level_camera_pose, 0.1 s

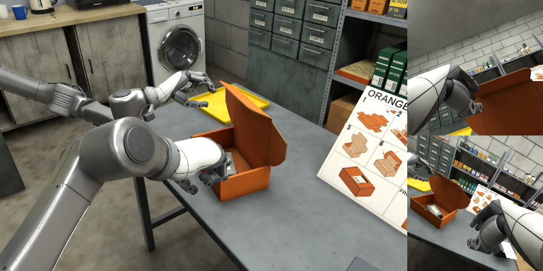R -13 414 470, 10 96 28, 84 -23 50, 28, tips 15 29 134, 25 72 136, 7 73 135, -11 44 72. L -1 421 846, 82 53 23, -42 82 -40, 28, tips 15 -29 134, 25 -73 135, 7 -73 135, -11 -44 71. Base. Camera 667, -1 55 84, 100 3 0
R497603367510596528584477550028t500500500i500500500m500500500r500500500 L500605461582553523458582460028t500500500i500500500m500500500r500500500 B500500500

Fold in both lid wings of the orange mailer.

R502604373510593535590476537028t500501500m500499499 L499605467578560516455573448028
